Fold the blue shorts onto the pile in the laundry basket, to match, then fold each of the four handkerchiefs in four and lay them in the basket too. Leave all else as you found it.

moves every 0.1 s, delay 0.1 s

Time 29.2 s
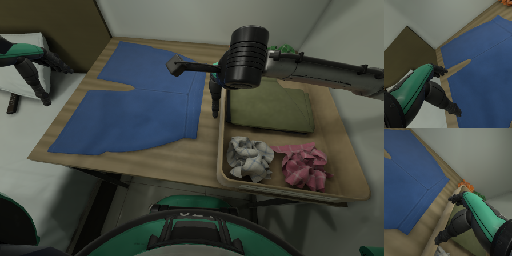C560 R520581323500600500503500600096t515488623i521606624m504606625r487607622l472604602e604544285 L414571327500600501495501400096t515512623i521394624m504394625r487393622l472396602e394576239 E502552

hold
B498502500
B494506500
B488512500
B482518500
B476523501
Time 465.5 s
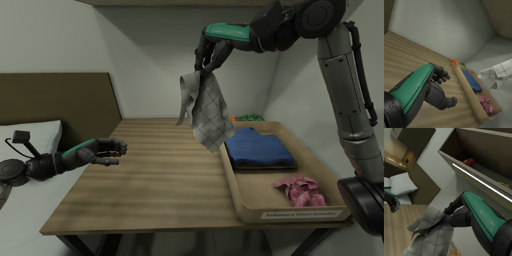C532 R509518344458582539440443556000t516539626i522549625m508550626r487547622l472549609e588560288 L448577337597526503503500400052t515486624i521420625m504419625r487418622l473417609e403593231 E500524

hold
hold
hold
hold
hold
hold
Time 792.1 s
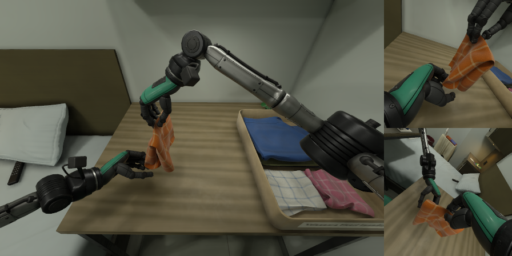C540 R480565333499600499400499495000t514546621i517561625m503558625r488553621l473555609e572547297 L471599320586550509510500401027t515474624i521432625m504432625r487432622l473430609e380557228 E500532

Lt500504500i500497500m500497500r500497500l500497500
Lt500505500i500495500m500496500r500495500l500495500
Li500496500
hold
hold
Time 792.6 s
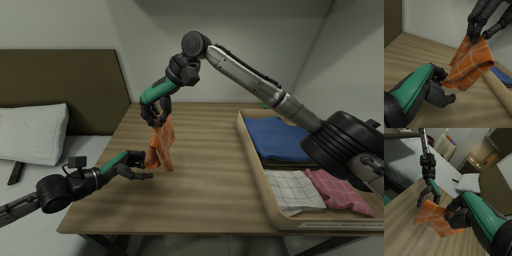C540 R480565333499600499400499495000t514546621i517561625m503558625r488553621l473555609e572547297 L471599320586550509510500401035t515478624i521428625m504428625r487427622l473425609e380557228 E500532

hold
hold
Le503509495
Le506517490
Le508521488
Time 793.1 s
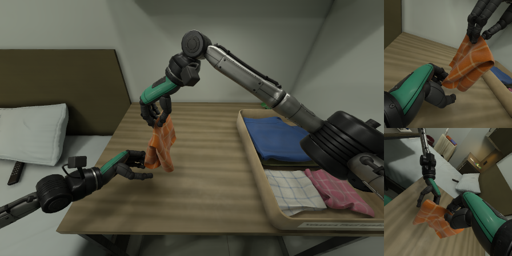C540 R480565333499600499400499495000t514546621i517561625m503558625r488553621l473555609e572547297 L471599320586550509510500401036t515479624i521428625m504428625r487427622l473425609e380558227 E500532

Le510523487
Lt500501500i500499500m500499500l500499500e511524487
L493496501500502501500e502505495
L484492503500506501500e491480506
L477490506500508501500t500501500i500499500m500499500r500499500l500499500
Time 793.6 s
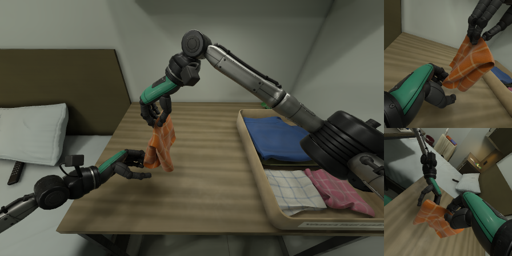C540 R480565333499600499400499495000t514546621i517561625m503558625r488553621l473555609e571547297 L469597320586551507508500400037t515479624i521427625m504427625r487427622l473424609e384567221 E500532

L476489507500508501500t500501500i500499500m500499500
L477489506500508502500t500502500i500498500m500498500r500498500l500498500
L479489505500508502500
L485492503500505501500
L494497501500502500500
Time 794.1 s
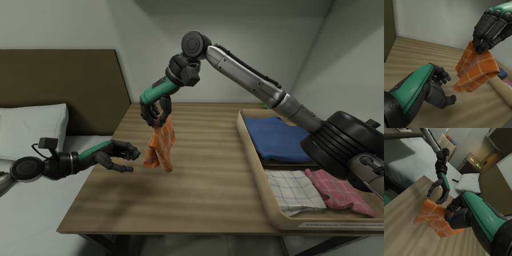C540 R480565333499600499400499495000t514546621i517561625m503558625r488553621l473555609e572548297 L457592323585553495494500400041t515481624i521425625m504425625r487425622l473422609e382562223 E500532

hold
hold
hold
hold
hold
